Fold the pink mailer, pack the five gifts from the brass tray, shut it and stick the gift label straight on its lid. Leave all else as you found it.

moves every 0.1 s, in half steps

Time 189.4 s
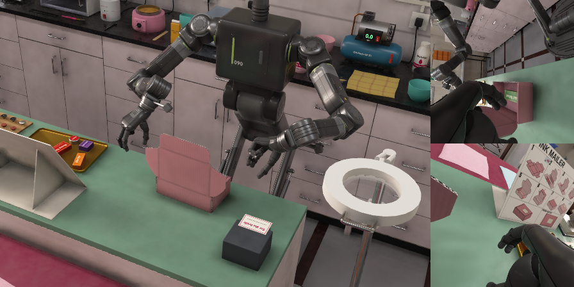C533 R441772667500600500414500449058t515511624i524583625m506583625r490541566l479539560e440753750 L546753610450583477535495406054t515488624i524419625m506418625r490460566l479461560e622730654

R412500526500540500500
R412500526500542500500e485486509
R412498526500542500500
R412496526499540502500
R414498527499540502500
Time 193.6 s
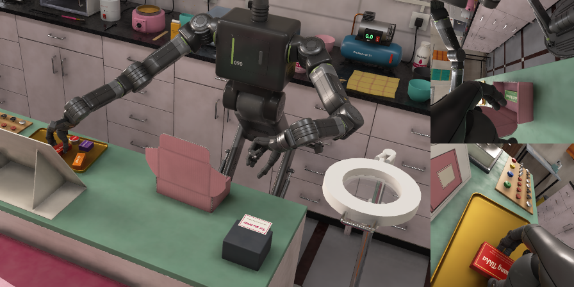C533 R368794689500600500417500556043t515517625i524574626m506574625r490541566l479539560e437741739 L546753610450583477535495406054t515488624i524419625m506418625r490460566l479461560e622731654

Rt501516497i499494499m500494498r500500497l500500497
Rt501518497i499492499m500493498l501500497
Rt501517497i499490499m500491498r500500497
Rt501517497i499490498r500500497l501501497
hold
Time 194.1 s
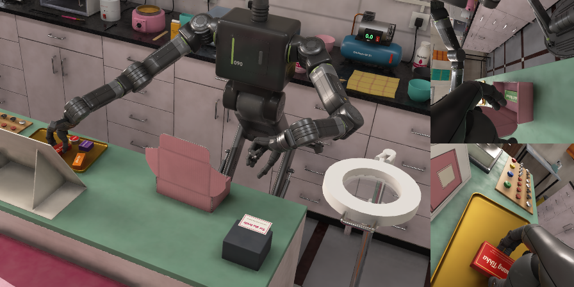C533 R368794689500600500417500556040t515519624i524574626m506574625r490540562l479539556e437741739 L546753610450583477535495406054t515488624i524419625m506418625r490460566l479461560e622731654

Rr500500497l500500498
Rr500500497l500500498
R501484502
R501460502
R506434502500496500500r499501498l500501498
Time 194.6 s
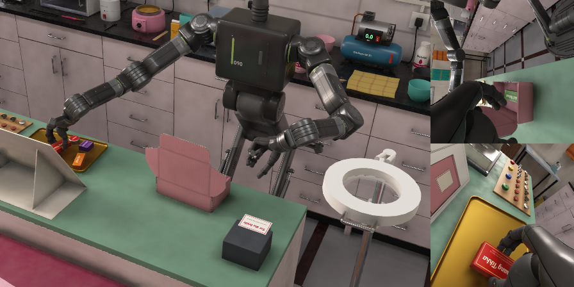C533 R368789690500600500417500556040t515519624i524573625m506574625r491540558l479540553e436741740 L546753610450583477535495406054t515488624i524419625m506418625r490460566l479461560e622731654

R513416497500486500500e479488525
R531422492500476500500
R556444486500466500500
R575470481500462500500r500502499l500501500
R583484476500460500500
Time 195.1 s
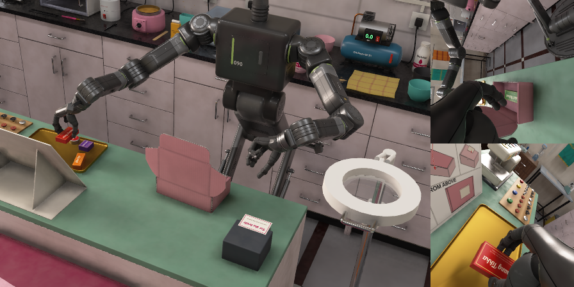C533 R380775686499600500406499533040t515519624i524573625m506574625r490542556l478541551e433743749 L546753611450583477535495406054t515488624i524419625m506418625r490460566l479461560e622731654

R585492475501460498500
R585496475501458498500
R583496476501460498500
R583494476500460500500e504512518
R585494475500460500500e503508513
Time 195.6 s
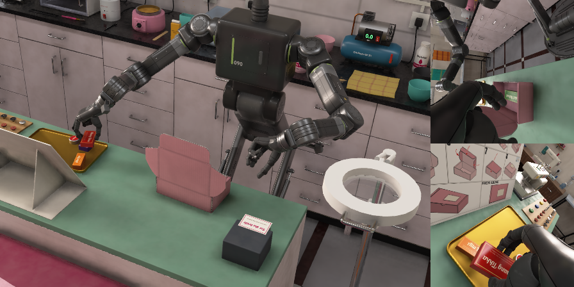C533 R401774680499600500400499498040t515519624i524573625m506574625r490543556l478542551e434748756 L546753610450583477535495406054t515488624i524419625m506418625r490460566l479461560e622731654

R585494475501458498500
R585496477501458498500
R585494477501460498500
R585494477500460500500
R583494475500460500500
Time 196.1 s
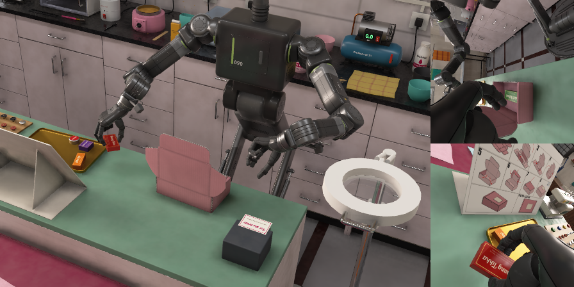C533 R423773673499600500407499463040t515519624i524573625m506574625r490543556l478542551e436751757 L546753610450583477535495406054t515488624i524419625m506418625r490460566l479461560e622731654

R583494476501460498500
R585492477499460498500
R585492477498458499500e506502487
R583494476500458500500
R581494476500460500500
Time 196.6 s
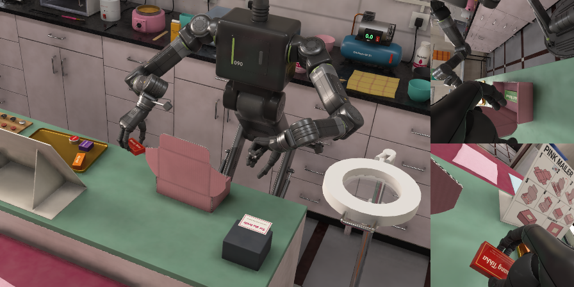C533 R444772667499600500426500433040t515519624i524573625m506574625r490543556l478542551e438753754 L546753610450583477535495406054t515488624i524419625m506418625r490460566l479461560e622731654

R583494475501460498500
R583494475501460498500
R584496471500460500500
R588496463498466499500
R595498453498480499500
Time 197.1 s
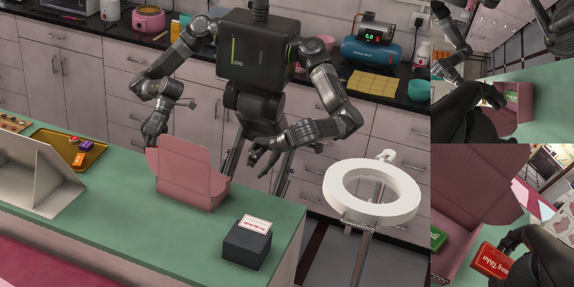C533 R466772658499600500451500413040t515519624i524573625m506574625r490543556l478542551e443754746 L546753610450583477535495406054t515488624i524419625m506418625r490460566l479461560e622731654

R600500444501492498500e551502425
R601500438
R593510440498500499500
R586528442
R560550454
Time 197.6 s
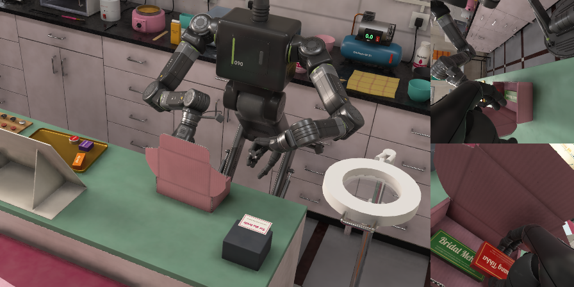C533 R489776643500600500453500412040t515519624i524573625m506574625r490543556l478542551e458755728 L546753610450583477535495406054t515488624i524419625m506418625r490460566l479461560e622731654

R528568472
R504570491500500500500
R494552500
R495528503t500509499i500496500m500496499
R497510503t501500500i500499500m500499500
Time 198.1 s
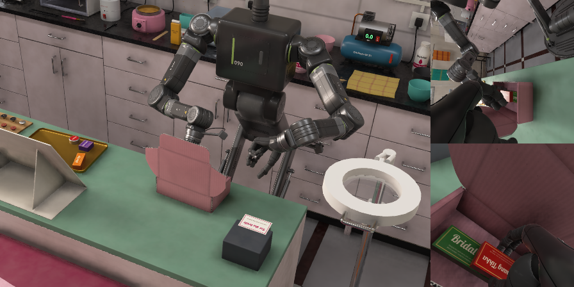C533 R491789640500600500453500412041t515518624i524574626m506574625r490543556l478542551e464759729 L546753610450583477535495406054t515488624i524419625m506418625r490460566l479461560e622731654

Rt500499500i500501500m500501500
Rt500499500i500502500m500502500
Rt500499500i500502500m500503500
Rt500498500i500503500m500503500
Rt500494500i500506500m500506500r500500503l501498502
Rt500495500r500499504l501497503
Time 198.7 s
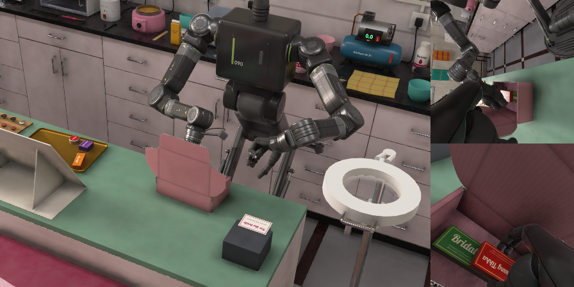C533 R491789640500600500453500412052t515513625i524579626m507580626r490543557l479540552e463759729 L546753610450583477535495406054t515488624i524419625m506418625r490460566l479461560e622731654

Rt500497500r500498507l500498505
hold
Rr500501503l500500503
Rr500500502
Rr500500502l501500502
Rr500499503
Rr500499501l500500502
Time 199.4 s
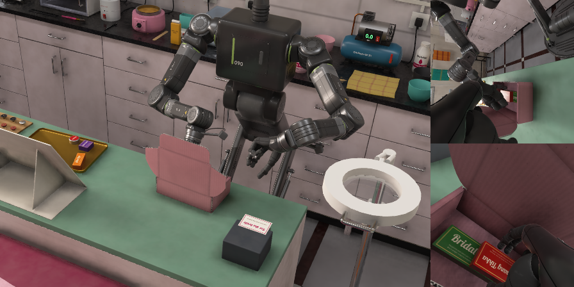C533 R491789640500600500453500412056t515511625i524581626m507582626r490541566l479539558e463759729 L546753610449583477535495406054t515488624i524419625m506418625r490460566l479461560e622731654

Rr500499501
Rl500500501
hold
R497498503
hold
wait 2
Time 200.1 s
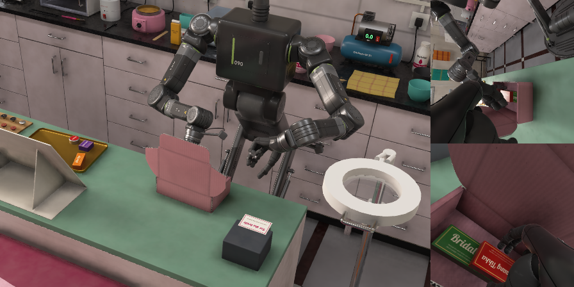C533 R491789640500600500453500412056t515511625i524581626m507582626r490540566l478539560e463759729 L546753610449583477535495406054t515488624i524419625m506418625r490460566l479461560e622731654

R500452508e489484489
R495412517e480472482
R468408533
R439434550
R415462562
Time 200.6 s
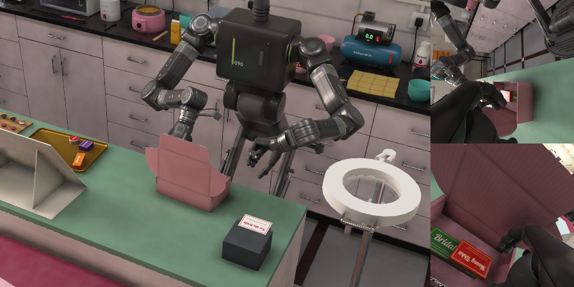C533 R483773648500600500453500412056t515511625i524581626m507582625r490540566l478539560e456755730 L546753610449583477535495406054t515488624i524419625m506418625r490460566l479461560e622731654

R406484564t500499500i500502500m500501500
R403494563500498500500
R401496563e434486584
R401496561500496500500m500501500
R400498558
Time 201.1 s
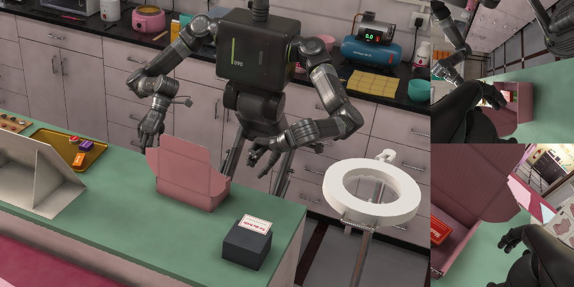C533 R458772663499600500455499411058t515510625i524583626m507583625r490540566l478539560e440753750 L546753610449583477535495406054t515488624i524419625m506418625r490460566l479461560e622731654

R398500556500496500500
R397500553500496500500
R399498554500494500500
R397500553
R397500553500496500500
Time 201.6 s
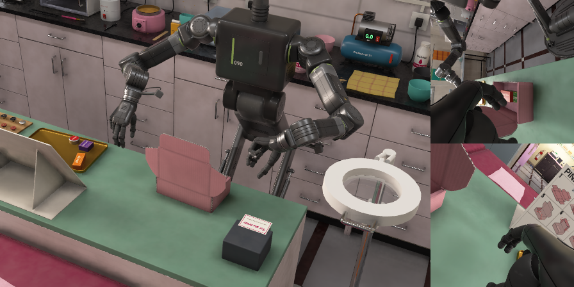C533 R432772676500600500458500409058t515510625i524583626m507583625r490540566l478539560e430746772 L546753610450583477535495406054t515488624i524419625m506418625r490460566l479461560e622731654

R397500553500496500500
R399500554500496500500
R397502553500496500500
R399506554500496500500
R401514552500496500500
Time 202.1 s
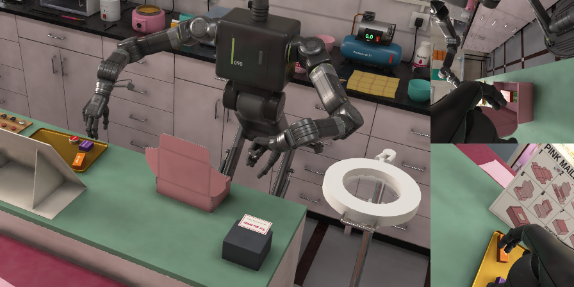C533 R406774690500600500462500408058t515510625i524583626m507583625r490540566l478539560e425735788 L546753610450583477535495406054t515488624i524419625m506418625r490460566l479461560e622731653

R408530552500496500500
R416540550
R448530532
R480510513499500502500
R499498502
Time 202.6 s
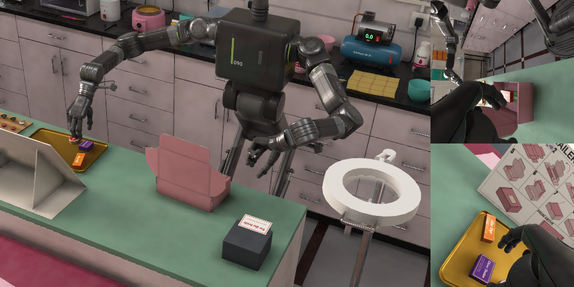C533 R391780697500600500463500407058t515510625i524583626m507583625r490540566l478539560e425732794 L545753611450583477535495406054t515488624i524419625m506418625r490460566l479461560e622731653

hold
hold
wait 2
R504498499
R506498500
hold
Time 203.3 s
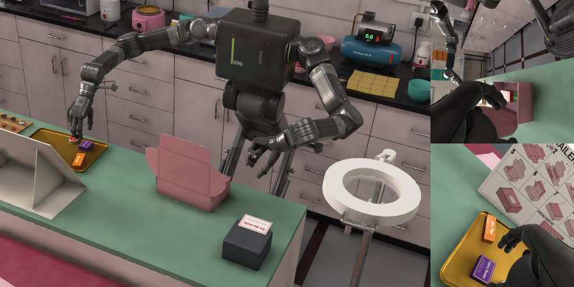C533 R392780697500600500463500407058t515510625i524583626m507583625r490540566l478539560e425732794 L546753611450583477535495406054t515488624i524419625m506418625r490460566l479461560e622731653

hold
hold
R499528502
R498560501500498500500
R499570502
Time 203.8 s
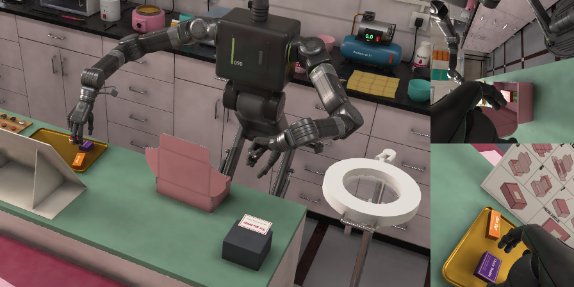C533 R391788697500600500464500407058t515510625i524583626m507583625r490540566l478539560e426734793 L546753611450583477535495406054t515488624i524419625m506418625r490460566l479461560e622731653

R500554500e506518493
R502530501 Le504492499
hold
hold
Rt500503500i500498500m500497500
